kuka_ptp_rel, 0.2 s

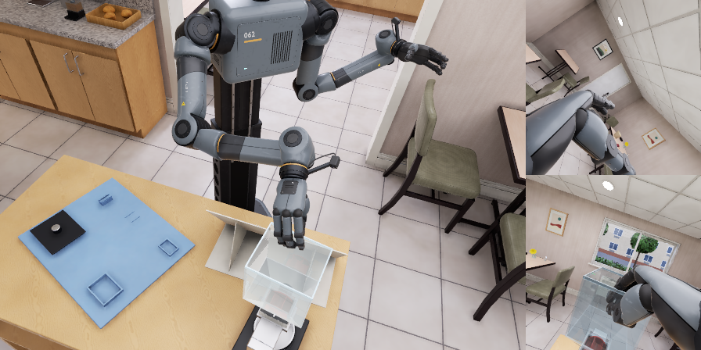R joints 42 27 -33 86 -17 -81 91, 746 -217 448, 56 -8 -82, 56 -69 45, 0, tips 17 43 121, 24 58 124, 6 55 123, -13 53 121. L joints -4 -5 76 123 -89 72 -148, 342 484 542, 82 -56 13, -57 -82 1, 96, tips 17 13 122, 29 -106 123, 6 -107 125, -18 -107 121. Torso joints 941. Base. Camera 1077 -512 1105, -60 34 -73, 43 90 7

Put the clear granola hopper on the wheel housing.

R: PTP_REL {A1 -0.10, A2 -0.01, A3 -0.01, A4 -0.13, A5 -0.05, A6 0.18, A7 0.11}
R: SET_ring({ring_x 0.0, ring_y 1.6, ring_z 1.2})
L: PTP_REL {A1 -0.01, A2 -0.07, A3 -0.03, A4 0.12, A5 -0.05, A6 -0.02, A7 0.02}
